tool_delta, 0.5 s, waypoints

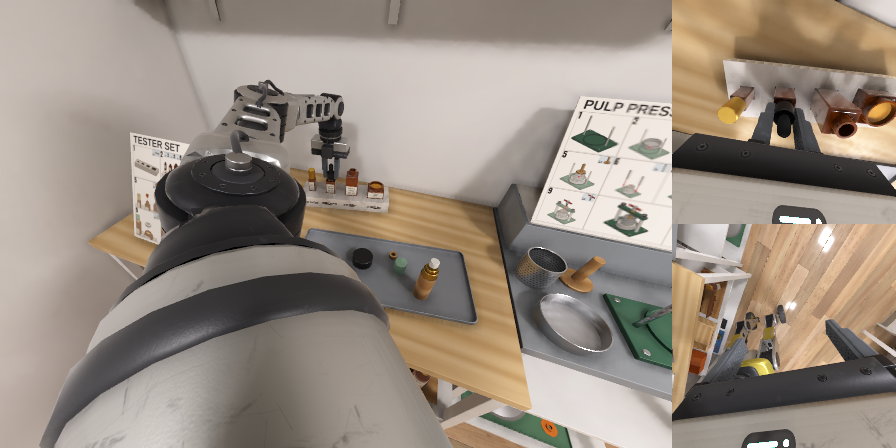R 338 155 -246, 0 100 0, 38 0 -93, 110. L -17 410 678, -1 100 0, 97 1 -26, 26. Base. Head 68 43. Camera 517, 0 69 73, 100 0 0

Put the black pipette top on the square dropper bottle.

R500500500 L500500500500500500511 B500500500 E500500
